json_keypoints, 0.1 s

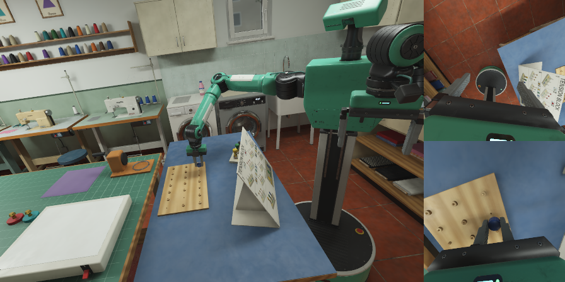R 349 -675 878, 0 0 -100, -45 89 0, 26. L 610 50 1253, 0 0 -100, 0 -100 0, 110. Base. Camera 1142 -34 1511, -75 -50 -44, -50 86 -12
{"right": {"points": [348.4, -674.5, 998.1, 358.9, -695.7, 878.2, 338.2, -654.5, 878.0]}, "left": {"points": [610.6, 50.0, 1372.8, 610.3, -14.8, 1252.7, 610.3, 115.2, 1252.9]}, "base": [0.0, 0.0, 0.000]}

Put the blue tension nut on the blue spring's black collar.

{"right": {"points": [300.7, -655.9, 1016.8, 308.1, -663.3, 896.9, 293.7, -649.3, 896.8]}, "left": {"points": [610.2, 50.1, 1373.0, 610.0, -14.7, 1252.9, 609.9, 115.3, 1253.1]}, "base": [0.1, 0.0, 0.001]}
